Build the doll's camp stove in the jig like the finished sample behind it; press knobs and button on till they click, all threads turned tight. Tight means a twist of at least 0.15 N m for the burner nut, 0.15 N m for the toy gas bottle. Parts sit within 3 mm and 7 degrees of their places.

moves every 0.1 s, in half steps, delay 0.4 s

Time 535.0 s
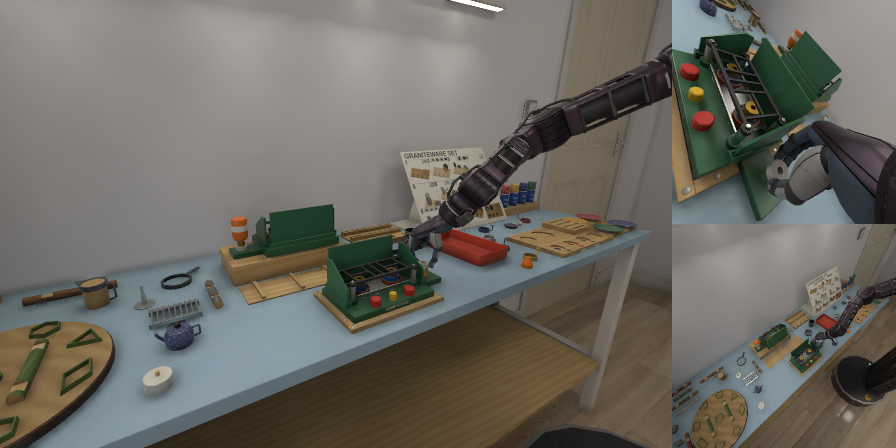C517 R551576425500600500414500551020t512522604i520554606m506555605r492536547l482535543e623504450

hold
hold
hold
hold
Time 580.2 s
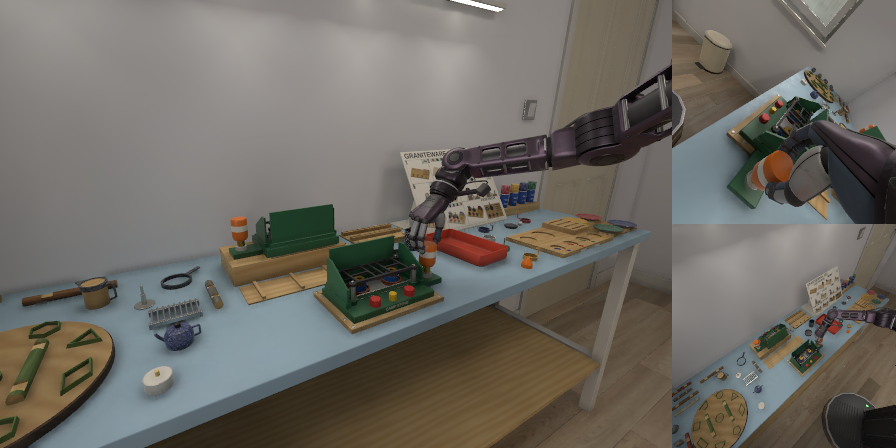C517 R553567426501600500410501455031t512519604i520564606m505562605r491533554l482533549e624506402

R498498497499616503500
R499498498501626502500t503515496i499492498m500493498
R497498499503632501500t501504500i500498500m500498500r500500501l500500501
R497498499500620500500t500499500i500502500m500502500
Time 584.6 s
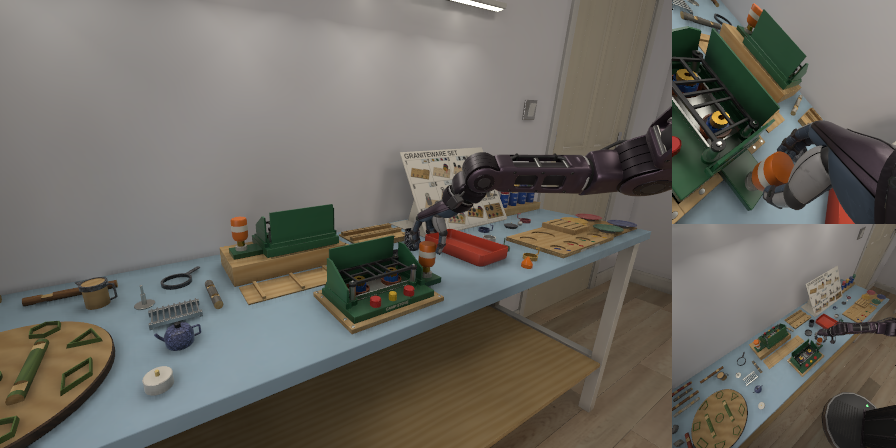C517 R553567426502600500420501559040t512514605i521566605m505566605r492533549l482532545e637512396

R498498497498392501500t500505500i500495500m501495500r499501504l500500503
R498498497501382502500
R498496497499394503500t500505500i501500500m500495500e396486508
R498496497501434502500t500505500i500502500m500501500
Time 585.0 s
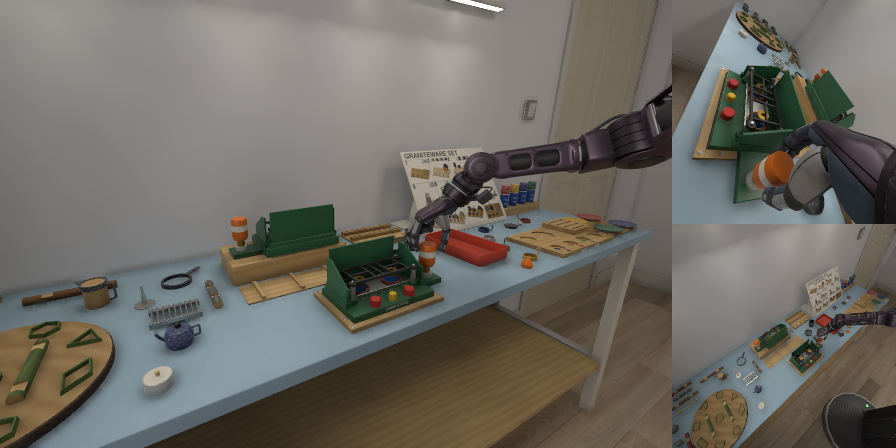C517 R554567426502600500400502503042t512512605i520566605m505567605r492533552l482532547e634507400

R502496499500496500500t500503500i500498500m500498500
R503500498502560499500t501512498i499492499m500494498r500500498l501501498
R503500498502600499500t501520495i499488498m500489497
R503498498500612500500t502522494i499488498m499489497r500500497
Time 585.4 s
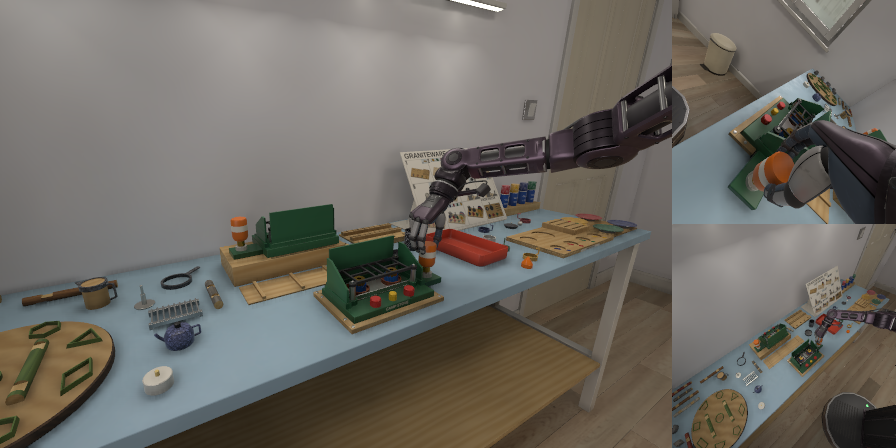C517 R553567426500600500422500438035t512516605i520564605m505563605r491534556l482532550e618506401

R501498497501608502500t503522493i499487497m499487496l501500498
R499498496501602502500r500500498e556500491
R498498494501602502500r500500498l500500498e538532474
R499498496499606503500r500500498l500500498e518558459
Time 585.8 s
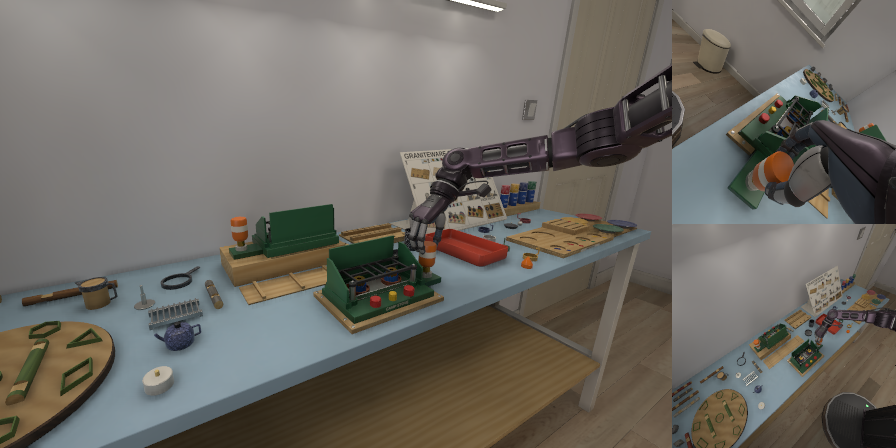C517 R553567426501600500410501456032t512518604i520563605m506563605r491534554l482533549e625506402

R499498498501616502500
R499498498501626502500t502514497i499493499m500493498
R500498500503632501500t500502500i500499500m500499500r500500501l500500501
R500498500503614501500t500498500i500502500m500502500e433556459
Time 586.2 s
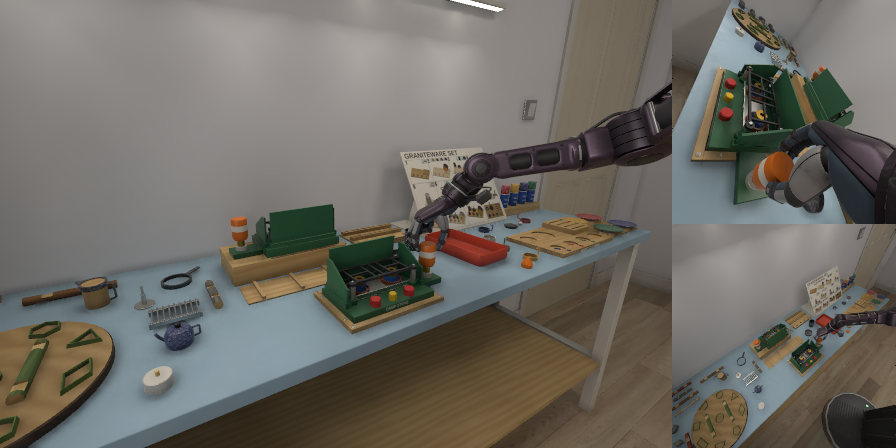C517 R553567426502600500402502522030t512519604i521562605m505562605r491534552l483533547e636507400

R500498500502572499500t500497500i500504500m500504500
R500498500502512499500t500496500i500505500m500505500
R500500500499446498500i500502500m500503500
R502500499500398500500
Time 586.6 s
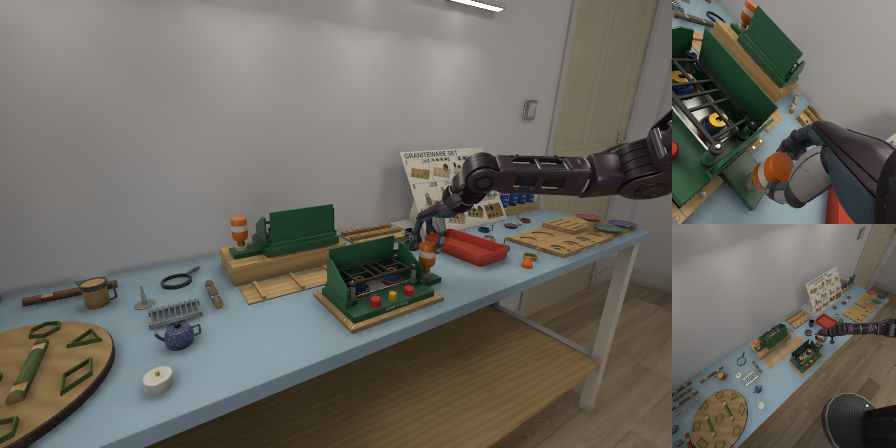C517 R553567426500600499454501589032t512517605i521562605m505562605r492534551l482533546e629523388

R502500496500374500500t500498500r500500501l501500501
R501498494500372500500t501499500r500500502l500500501
R499496498500382500500i499500500l500499502e516424552
R498496501499394503500r500500502l500500501
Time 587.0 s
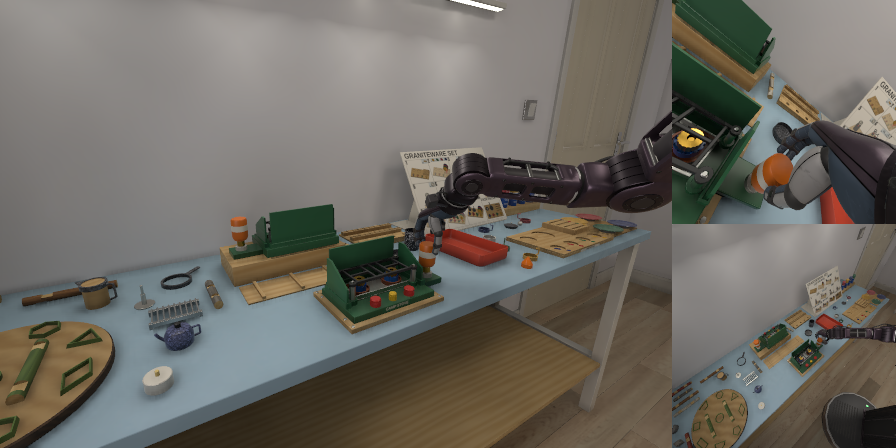C517 R553567426500600499454501589041t511513605i521566605m505566605r492534552l482533547e632520391

R499496503499400503500r500500502l500500501
R498496501499398503500l501500502
R499498498500392500500t500505500i500495500m500495500
R498498497500384500500i500495500
